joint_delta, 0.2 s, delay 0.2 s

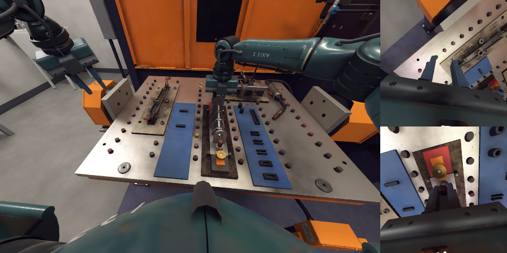R joints 105 14 -107 67 -72 84 50, 555 -66 69, 1 0 -100, 0 -100 0, 18. L joints 108 68 -82 105 -86 99 -101, 457 342 187, 27 0 -96, 63 -76 18, 33. Torso joints 252. Base. Head 5 45. Camera 110 7 382, 70 6 -71, 9 -100 0

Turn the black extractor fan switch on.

R505500503498503506499511 L500500500500500500500493 B500500500 E499500
